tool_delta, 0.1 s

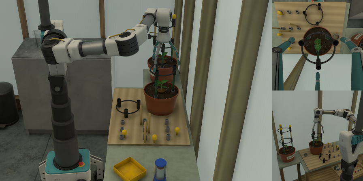R 156 947 1836, 0 100 0, 51 0 86, 175, tips 0 -95 200, 82 47 200, -82 48 200. Base. Camera 2074, 0 52 85, 100 0 0

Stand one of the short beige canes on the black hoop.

R501471494500500500480t500512500i491495500m510494500 B500500500
